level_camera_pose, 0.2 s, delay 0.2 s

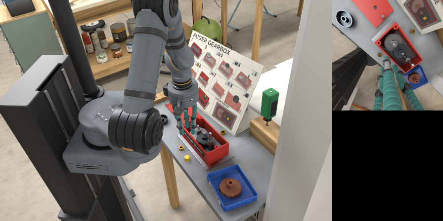R -8 747 775, 1 100 0, 88 -1 47, 32. Base. Camera 1722, -7 64 76, 99 11 0
R498687444501600500588499547032 B500500500

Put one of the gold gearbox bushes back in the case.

R491701445500600500588500547032
